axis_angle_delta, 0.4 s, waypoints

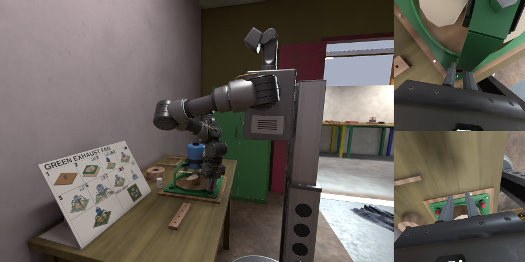R 398 -215 142, -2 7 -100, -99 -11 1, 27. L 289 98 51, 17 -14 -98, -64 -77 0, 17. Base. Camera 51 950 459, 34 -93 -14, -94 -34 0

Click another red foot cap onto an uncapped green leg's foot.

right position: 0.0 0.0 0.0
left position: 0.2 0.0 -1.4; rotation: 0.05 0.02 -1.00 0.5; gripper: 0.0
base: 0.0 0.0 0.0
